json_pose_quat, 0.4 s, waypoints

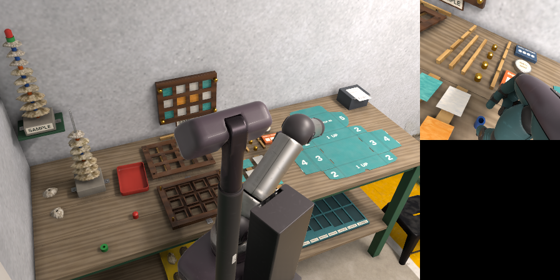R 300 -511 55, 10 29 -95, 94 -34 0, 17, tips 15 25 125, 16 69 126, 6 43 75, -10 40 66, -21 39 59. Base. Camera -425 540 1152, 57 -52 -64, -67 -74 1
{"arm": {"position": [0.300, -0.511, 0.055], "rotation": [0.090, -0.808, -0.568, -0.128], "gripper": 0.017, "thumb": [0.015, 0.025, 0.125], "index": [0.016, 0.069, 0.126], "middle": [0.006, 0.043, 0.075], "ring": [-0.010, 0.040, 0.066], "little": [-0.021, 0.039, 0.059]}, "base": [0.000, 0.000, 0.000]}

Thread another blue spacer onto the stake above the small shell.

{"arm": {"position": [0.301, -0.507, 0.040], "rotation": [0.089, -0.808, -0.568, -0.127], "thumb": [0.015, 0.025, 0.124], "index": [0.015, 0.069, 0.126], "middle": [0.006, 0.043, 0.074]}}
